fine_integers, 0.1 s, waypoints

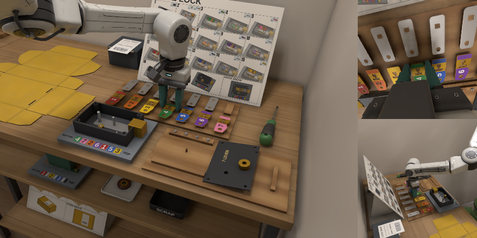R 820 8 877, 0 1 -100, 7 -100 -1, 37. Base. Camera 155 -299 1368, 74 31 -60, 41 -91 4
81994,804,87729,-31332,-1147,-20,3678,0,0,0

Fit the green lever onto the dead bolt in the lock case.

81984,818,87698,-31414,-1121,-31,145,51,4,0
